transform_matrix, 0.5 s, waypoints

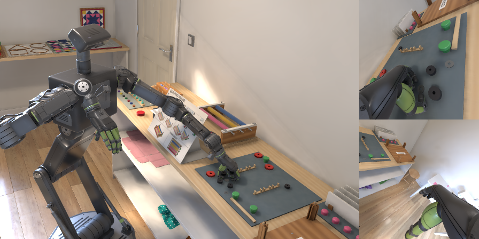R 402 -270 1171, 0 0 -100, 100 -8 0, 96, tips 15 -12 123, 21 106 124, 4 106 125, -13 107 122, -28 104 102. L 688 278 802, -1 -1 -100, -96 -26 1, 19, tips 17 -23 107, 17 -70 107, 6 -44 74, -10 -41 66, -22 -39 60. Base. Camera 1207 -1142 1857, -45 78 -44, 85 52 6
right matrix: 0.081 0.997 0.001 0.402 0.997 -0.081 -0.003 -0.270 -0.003 0.001 -1.000 1.171; gripper: 0.096; thumb: 0.015 -0.012 0.123; index: 0.021 0.106 0.124; middle: 0.004 0.106 0.125; ring: -0.013 0.107 0.122; little: -0.028 0.104 0.102
left matrix: 0.265 -0.964 -0.006 0.688 -0.964 -0.265 -0.008 0.278 0.007 0.008 -1.000 0.802; gripper: 0.019; thumb: 0.017 -0.023 0.107; index: 0.017 -0.070 0.107; middle: 0.006 -0.044 0.074; ring: -0.010 -0.041 0.066; little: -0.022 -0.039 0.060
base: 0.000 0.000 0.000

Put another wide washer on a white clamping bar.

right matrix: 0.081 0.997 0.002 0.401 0.997 -0.081 -0.004 -0.270 -0.004 0.003 -1.000 1.172
left matrix: 0.264 -0.964 -0.006 0.688 -0.964 -0.264 -0.008 0.278 0.006 0.008 -1.000 0.802; gripper: 0.012; thumb: 0.017 -0.028 0.107; index: 0.017 -0.066 0.108; little: -0.021 -0.038 0.059
